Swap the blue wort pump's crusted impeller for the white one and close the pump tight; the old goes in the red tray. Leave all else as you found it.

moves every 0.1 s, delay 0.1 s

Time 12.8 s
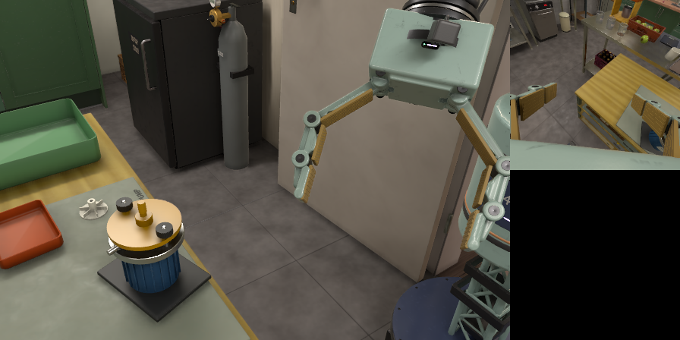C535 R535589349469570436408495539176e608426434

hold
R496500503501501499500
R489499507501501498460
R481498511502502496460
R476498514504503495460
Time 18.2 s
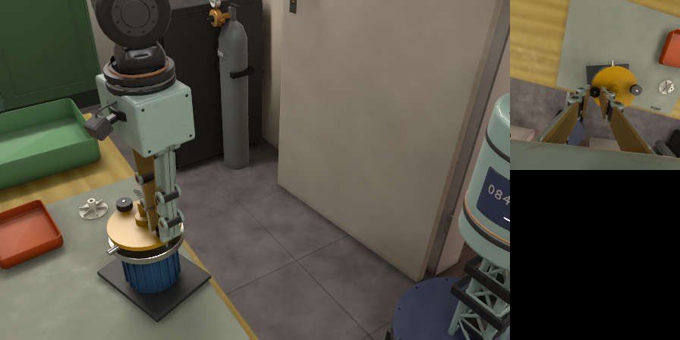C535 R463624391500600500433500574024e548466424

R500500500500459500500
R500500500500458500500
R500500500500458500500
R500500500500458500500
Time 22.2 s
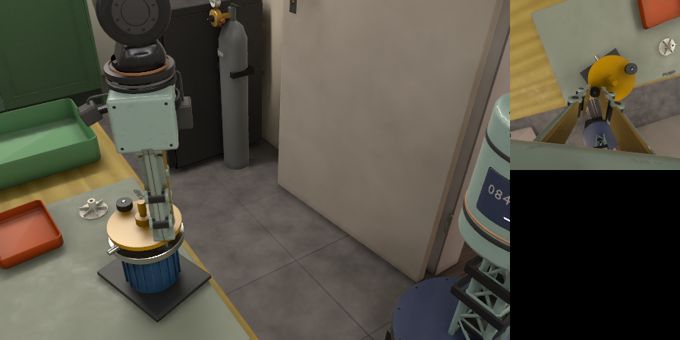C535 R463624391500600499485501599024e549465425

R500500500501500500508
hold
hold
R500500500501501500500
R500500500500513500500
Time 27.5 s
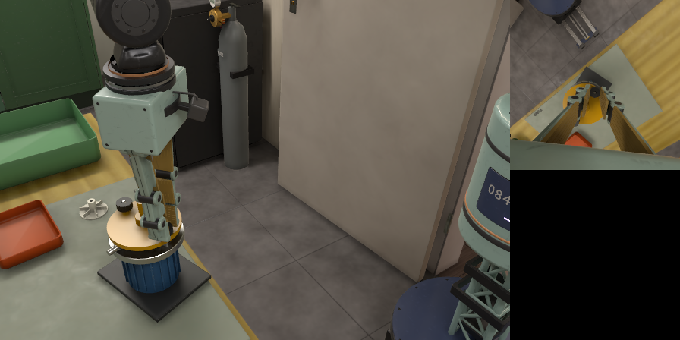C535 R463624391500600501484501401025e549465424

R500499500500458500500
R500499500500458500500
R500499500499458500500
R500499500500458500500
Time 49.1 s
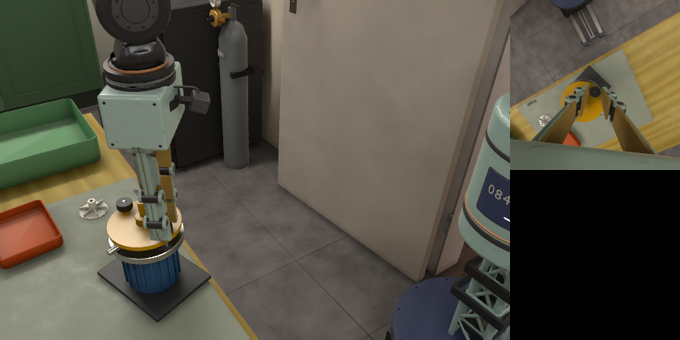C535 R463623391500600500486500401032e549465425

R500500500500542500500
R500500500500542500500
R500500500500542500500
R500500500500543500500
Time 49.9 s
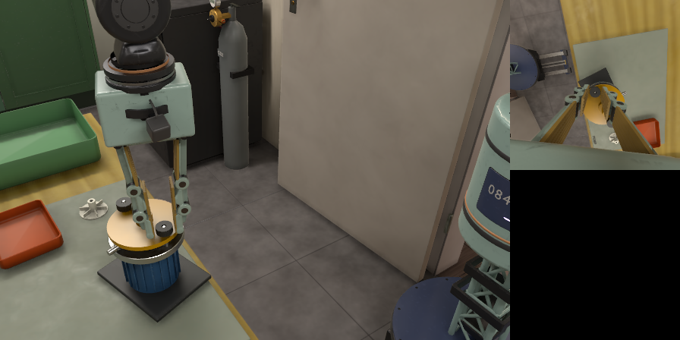C535 R463623391500600500402500480032e549465425

R500500500500517500500
hold
R500500500500497500500
R500500500500488500500
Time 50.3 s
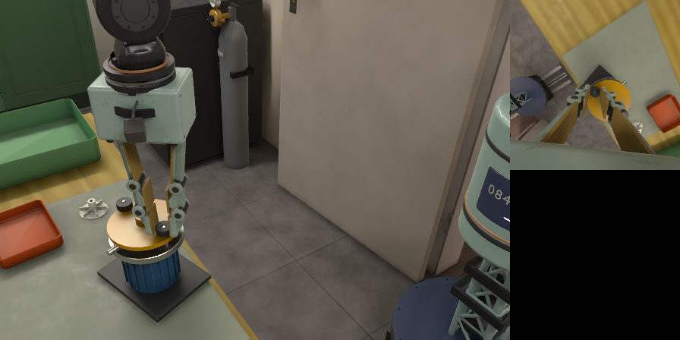C535 R463623391500600500401500511026e549465425

R500500500500473500500
R500500500500462500500
R500500500500458500500
R500500500500458500500
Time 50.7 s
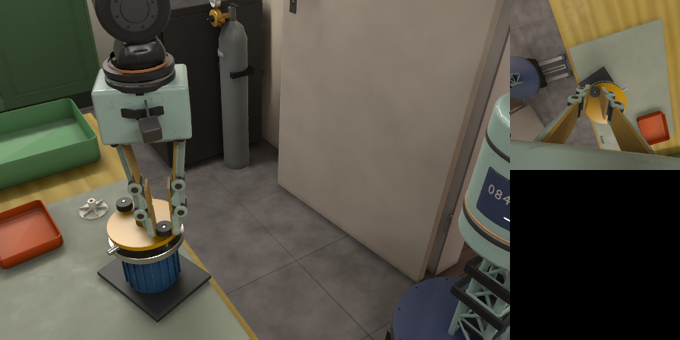C535 R463623391500600500402500478025e549465425

R500500500500458500500
R500500500500458500500
R500500500500458500500
R500500500500458500500
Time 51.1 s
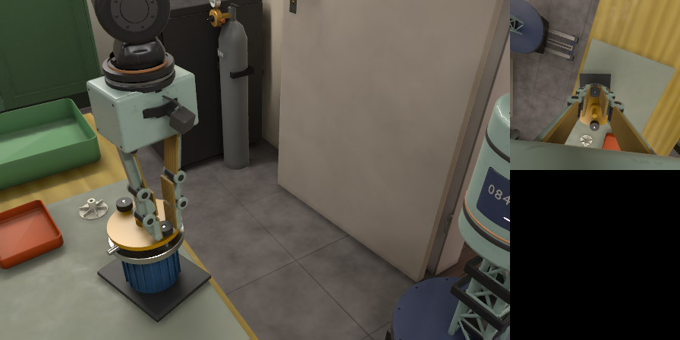C535 R463623391500600500433500426025e549465425

R501500500500458500500
R500500500500458500500
R500500500500457500500
R500500500500458500500
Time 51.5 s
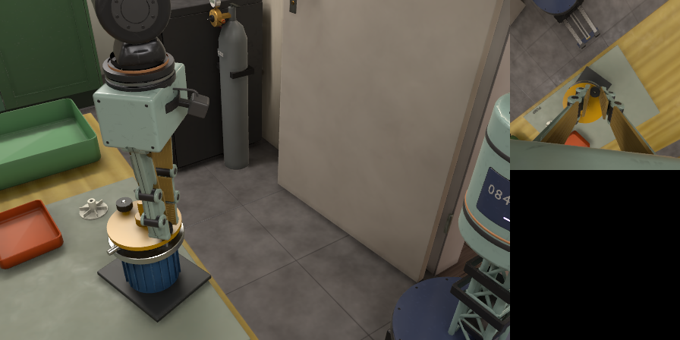C535 R463623391500600500487500401025e549465425

R500500500500458500500
R500500500500458500500
R500500500499458500500
R500500500500458500500
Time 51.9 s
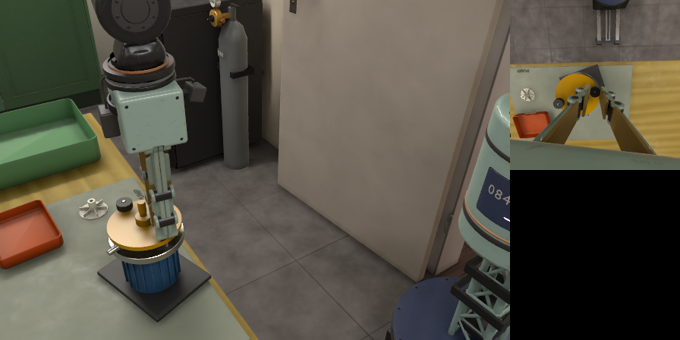C535 R463623391500600501547500412025e549465424

R500500500500458500500
R500500500499458499500
R500500500500459499500
R500500500500458500500
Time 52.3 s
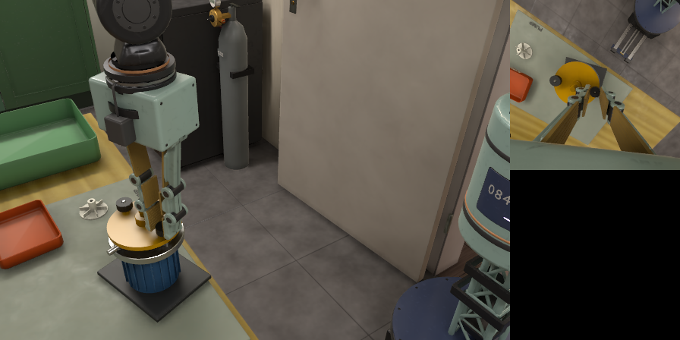C535 R463623391500600500589500454025e549465424

R500500500500458499500
R500500500500458499500
R500500500500458499500
R500500500500458499500
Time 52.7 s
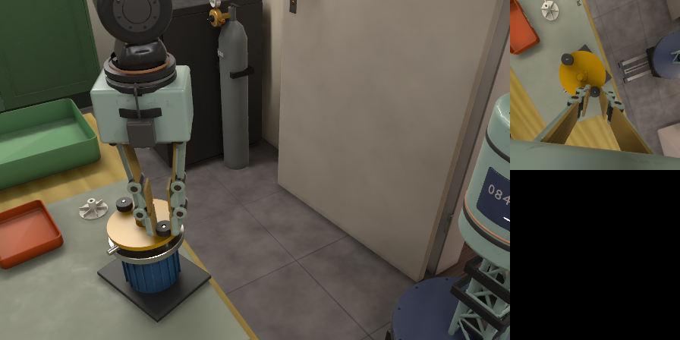C535 R463623391500600501599500513025e549465424

R500500500500458499500
R500500500500458499500
R500500500500458499500
R500500500500458499500
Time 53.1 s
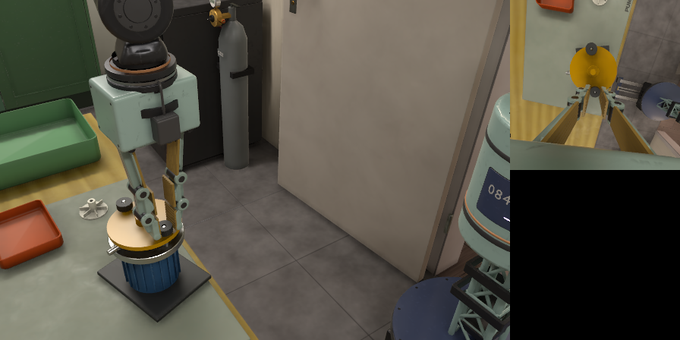C535 R463623391499600500574500567025e549464425

R500500500500458499500
R500499500501458499500
R500500500500458500500
R500499500500461500500
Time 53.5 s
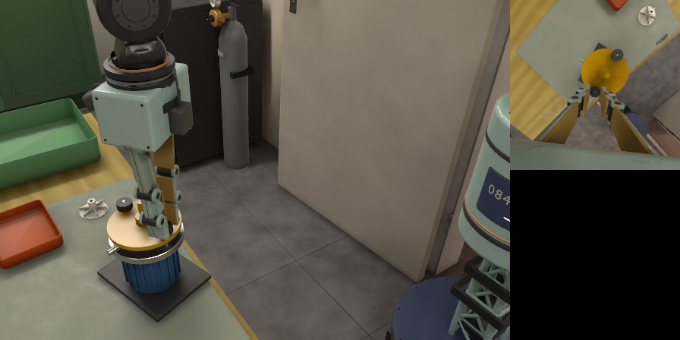C535 R463623391500600500522500598025e549465425

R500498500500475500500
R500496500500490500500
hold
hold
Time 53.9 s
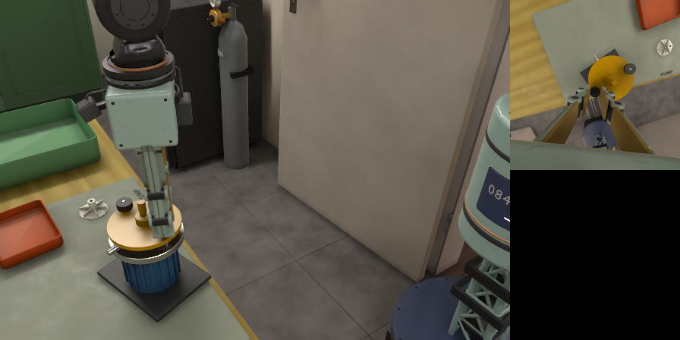C535 R463622391500600500484500599025e549464425

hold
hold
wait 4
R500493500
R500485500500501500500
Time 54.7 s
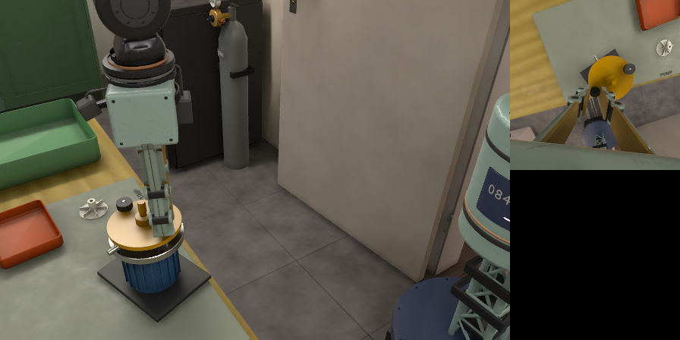C535 R463622391500600500484500599025e550464425

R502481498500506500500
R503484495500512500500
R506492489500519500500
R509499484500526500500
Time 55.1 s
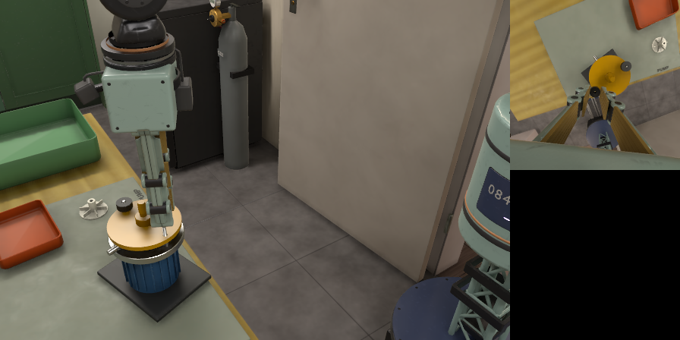C535 R464615391500600500493500600026e553461425

R510508481500531499500
R510512482500534499500
R508515485500536500500
R508515487500536500500
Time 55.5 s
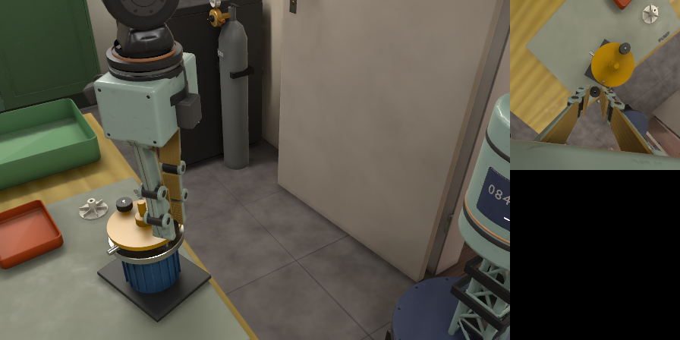C535 R467617384500600500535499594025e554462421

R506515489499536500500
R506517490499537500500
R506517491500537500500
R505517491500537500500
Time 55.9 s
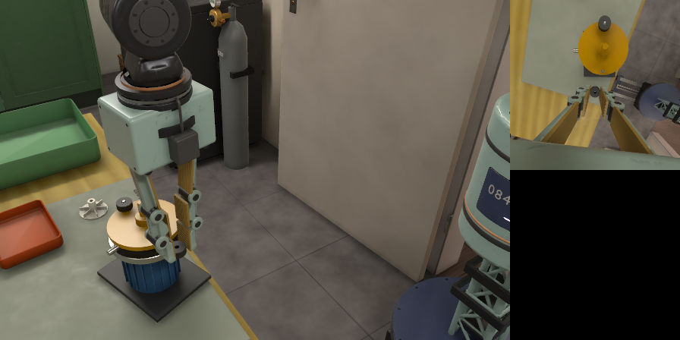C535 R470624379500600500577500563025e553464417

R504517492500537501500
R504518494500537501500
R504519494500538500500
R503519495500538500500
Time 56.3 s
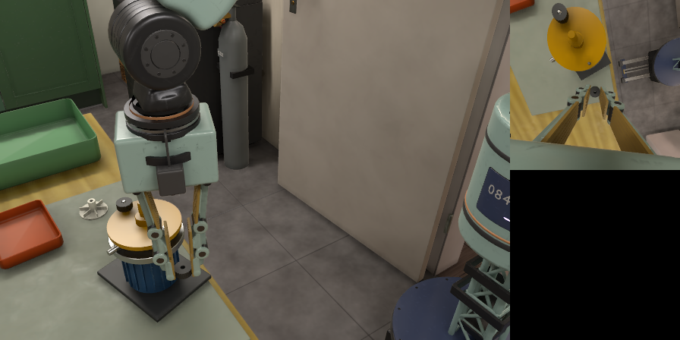C535 R472631376500600501599500515025e551468414

R502520495499537500500
R502520496499537501500
R503522497500538500500
R503523497500538500500
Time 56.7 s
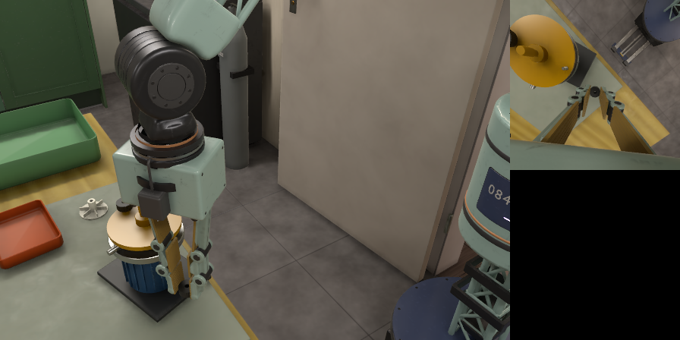C535 R473639374500600500592500461025e548472411

R501524497500536500500
R501525498500533501500
R501525498500526501500
R501522499500518501500
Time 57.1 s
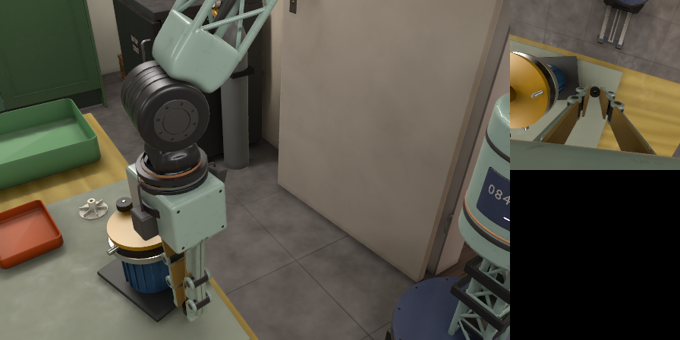C535 R474649373501600501560500420025e544478408

R500517500499510500500
R500512500
R500506500
hold
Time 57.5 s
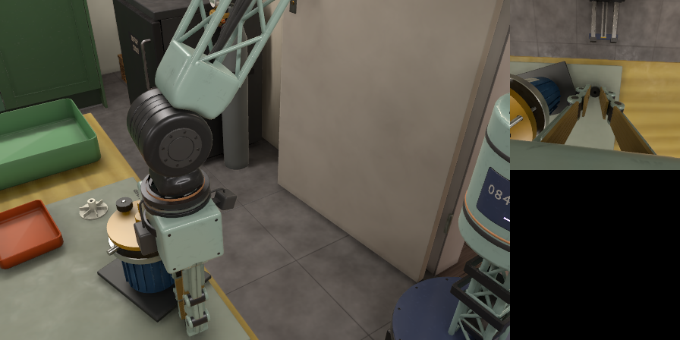C535 R474657372501600500545500411025e541482407

hold
hold
R500500500500500500513
hold
hold
